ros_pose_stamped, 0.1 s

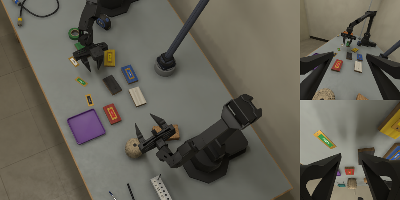R 319 -94 62, 2 46 -89, -100 -1 -3, 35. L 277 281 209, 6 -98 -16, -98 -9 16, 66. Camera 692 787 1603, -30 -36 -88, -88 46 11
right_pose: {position: {x: 0.3194, y: -0.0939, z: 0.0624}, orientation: {x: -0.693, y: 0.680, z: 0.158, w: 0.178}}
right_gripper: {position: 0.0354}
left_pose: {position: {x: 0.2769, y: 0.2815, z: 0.2088}, orientation: {x: 0.598, y: -0.474, z: 0.432, w: 0.480}}
left_gripper: {position: 0.0660}

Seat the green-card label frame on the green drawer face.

right_pose: {position: {x: 0.3401, y: -0.0849, z: 0.0584}, orientation: {x: -0.732, y: 0.644, z: 0.155, w: 0.157}}
right_gripper: {position: 0.0351}
left_pose: {position: {x: 0.2769, y: 0.2814, z: 0.2088}, orientation: {x: 0.598, y: -0.474, z: 0.433, w: 0.480}}
